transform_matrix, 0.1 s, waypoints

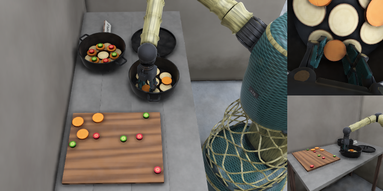R 567 -316 850, -1 0 -100, -56 83 0, 51. Base. Camera 993 575 1993, -26 -57 -78, -91 42 0
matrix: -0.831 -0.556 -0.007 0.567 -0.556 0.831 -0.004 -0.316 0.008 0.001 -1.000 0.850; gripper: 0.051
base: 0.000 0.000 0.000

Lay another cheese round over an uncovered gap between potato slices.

matrix: -0.831 -0.556 -0.006 0.566 -0.556 0.831 -0.003 -0.315 0.007 0.001 -1.000 0.851; gripper: 0.050
